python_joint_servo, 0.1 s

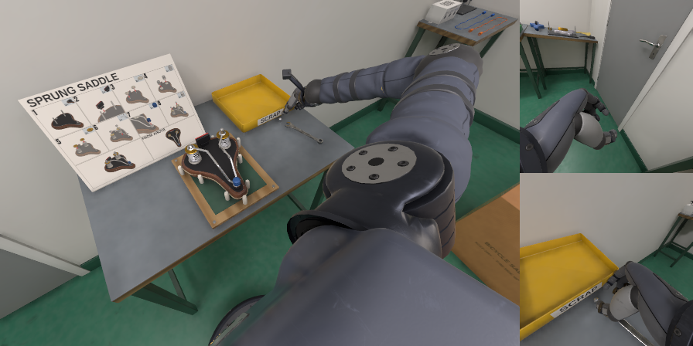R joints 57 90 -90 84 36 -26 120, 479 -668 873, 47 16 -87, 33 -94 0, 14, tips 15 26 124, 15 67 126, 6 43 74, -10 40 66, -22 39 59. L joints 8 50 -27 125 -3 -75 128, 535 303 931, 68 -31 -67, -41 -91 0, 19, tips 15 -23 125, 15 -70 125, 7 -44 74, -10 -41 66, -21 -39 60. Torso joints 715. Base. Head -50 53. Camera 97 -56 1417, 38 -46 -80, -77 -64 0
right.servo_j([0.988, 1.573, -1.578, 1.473, 0.633, -0.446, 2.099])
right.gripper.move(0.014)
right.move_thumb(0.015, 0.026, 0.124)
right.move_index(0.015, 0.067, 0.126)
right.move_middle(0.006, 0.043, 0.074)
right.move_ring(-0.010, 0.040, 0.066)
right.move_little(-0.022, 0.039, 0.059)
left.servo_j([0.146, 0.881, -0.466, 2.190, -0.046, -1.316, 2.238])
left.gripper.move(0.019)
left.move_thumb(0.015, -0.023, 0.125)
left.move_index(0.015, -0.070, 0.125)
left.move_middle(0.007, -0.044, 0.074)
left.move_ring(-0.010, -0.041, 0.066)
left.move_little(-0.021, -0.039, 0.060)
torso.move(0.715)
base.move(0.000, 0.000, 0.000)
head.move(-0.873, 0.934)

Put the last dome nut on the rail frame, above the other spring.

right.servo_j([0.966, 1.531, -1.590, 1.436, 0.562, -0.453, 2.204])
right.move_thumb(0.015, 0.026, 0.125)
right.move_index(0.015, 0.068, 0.125)
right.move_little(-0.021, 0.039, 0.059)
left.servo_j([0.145, 0.882, -0.465, 2.190, -0.047, -1.315, 2.239])
left.move_thumb(0.015, -0.024, 0.125)
left.move_index(0.014, -0.070, 0.125)
head.move(-0.871, 0.934)
